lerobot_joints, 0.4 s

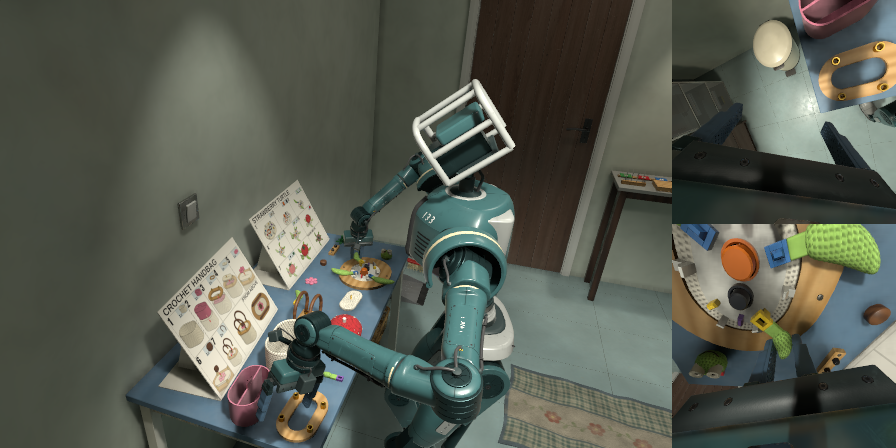R joints 74 86 -113 106 -124 58 -66, 321 -509 42, 6 -28 -96, 98 22 0, 23. L joints 31 79 -37 115 -116 80 -15, 426 417 189, 28 13 -95, -70 -65 -30, 110. Torso joints 421. Base. Camera 256 1146 1003, 8 -89 -45, -100 -10 2
{"right_j1.pos": 73.5, "right_j2.pos": 85.6, "right_j3.pos": -113.0, "right_j4.pos": 106.5, "right_j5.pos": -123.6, "right_j6.pos": 58.5, "right_j7.pos": -65.9, "right_grip.pos": 21, "left_j1.pos": 31.3, "left_j2.pos": 78.6, "left_j3.pos": -36.8, "left_j4.pos": 115.2, "left_j5.pos": -116.1, "left_j6.pos": 79.9, "left_j7.pos": -15.1, "left_grip.pos": 100, "t1.pos": 420.8, "forward.pos": 0.0, "left.pos": 0.0, "turn_left.pos": 0.0}

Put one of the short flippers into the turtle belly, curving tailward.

{"right_j1.pos": 72.9, "right_j2.pos": 84.5, "right_j3.pos": -113.1, "right_j4.pos": 105.2, "right_j5.pos": -123.6, "right_j6.pos": 57.7, "right_j7.pos": -65.5, "right_grip.pos": 0, "left_j1.pos": 31.3, "left_j2.pos": 78.6, "left_j3.pos": -36.8, "left_j4.pos": 115.2, "left_j5.pos": -116.1, "left_j6.pos": 79.9, "left_j7.pos": -15.1, "left_grip.pos": 100, "t1.pos": 420.7, "forward.pos": 0.0, "left.pos": 0.0, "turn_left.pos": 0.0}
